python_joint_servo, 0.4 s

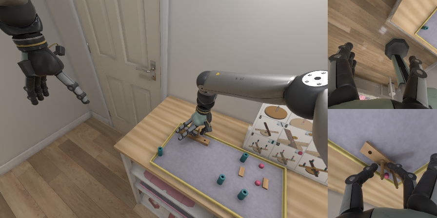R joints 102 10 -122 65 -67 23 39, 644 -104 54, 0 0 -100, -32 95 0, 20, tips 0 -20 145, 23 102 129, 0 18 147, -23 103 129. L joints -15 143 25 103 -76 49 -141, 470 368 355, 0 0 -100, 0 -100 0, 126, tips 0 76 145, 23 -74 147, 0 -74 147, -23 -74 147. Torso joints 727. Base. Camera 140 11 614, 77 9 -64, 11 -99 0
right.servo_j([1.784, 0.168, -2.132, 1.141, -1.163, 0.402, 0.674])
right.gripper.move(0.020)
right.move_thumb(0.000, -0.020, 0.145)
right.move_index(0.023, 0.102, 0.129)
right.move_middle(0.000, 0.018, 0.147)
right.move_ring(-0.023, 0.103, 0.129)
left.servo_j([-0.259, 2.499, 0.435, 1.792, -1.323, 0.859, -2.467])
left.gripper.move(0.126)
left.move_thumb(0.000, 0.076, 0.145)
left.move_index(0.023, -0.074, 0.147)
left.move_middle(0.000, -0.074, 0.147)
left.move_ring(-0.023, -0.074, 0.147)
torso.move(0.727)
base.move(0.000, 0.000, 0.000)

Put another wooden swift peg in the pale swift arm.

right.servo_j([1.781, 0.167, -2.133, 1.140, -1.162, 0.401, 0.673])
right.gripper.move(0.004)
right.move_thumb(0.000, -0.012, 0.145)
right.move_index(0.023, 0.103, 0.129)
right.move_middle(0.000, 0.008, 0.147)
right.move_ring(-0.023, 0.103, 0.130)
